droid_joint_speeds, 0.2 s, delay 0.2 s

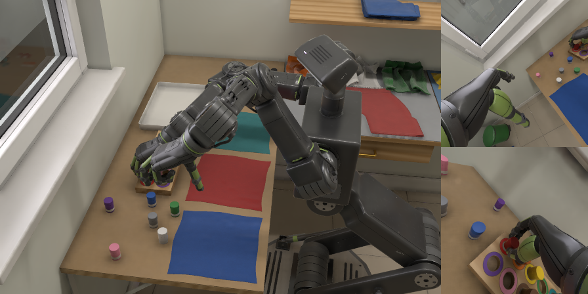R joints 94 5 -97 77 -123 56 -120, 583 112 56, 13 6 -99, 90 42 15, 22, tips 15 27 124, 24 63 125, 6 65 125, -10 43 56, -22 42 51. L joints 147 -5 86 82 -109 -98 -79, 349 476 392, 0 0 -100, -100 0 0, 96, tips 15 12 123, 23 -106 124, 6 -106 125, -10 -40 66, -22 -39 60. Torso joints 222. Base. Camera 52 1250 1141, 19 -76 -62, -97 -23 -1

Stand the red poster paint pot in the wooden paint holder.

[-0.01, 0.00, -0.01, 0.00, -0.02, -0.01, 0.01, 0.93, 0.000, 0.000, 0.000, 0.000, 0.000, 0.000, 0.000, 0.000, 0.000, 0.000, 0.000, 0.000, 0.000, 0.000, 0.000, 0.00, 0.00, 0.00, 0.00, 0.00, 0.00, 0.00, 0.00, 0.000, 0.000, 0.000, 0.000, 0.000, 0.000, 0.000, 0.000, 0.000, 0.000, 0.000, 0.000, 0.000, 0.000, 0.000, 0.000, 0.000, 0.000, 0.00]
